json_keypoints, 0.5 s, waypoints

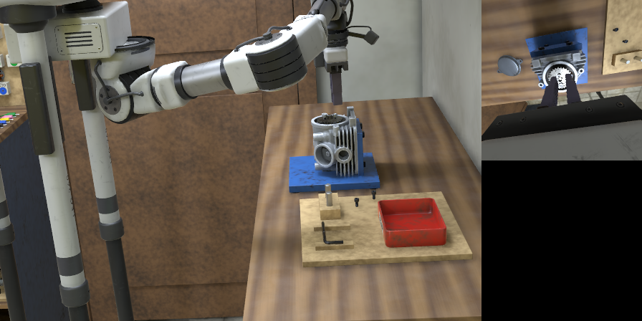R 667 183 188, 2 -1 -100, 8 -100 1, 16. Base. Camera 628 -1573 657, -10 94 -32, 99 8 -8
{"arm": {"points": [664.3, 184.2, 308.1, 665.1, 201.2, 187.9, 668.0, 165.4, 188.2]}, "base": [0.0, 0.0, 0.000]}

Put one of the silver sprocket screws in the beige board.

{"arm": {"points": [668.1, 189.1, 297.4, 667.1, 207.3, 177.4, 667.7, 171.4, 177.4]}}
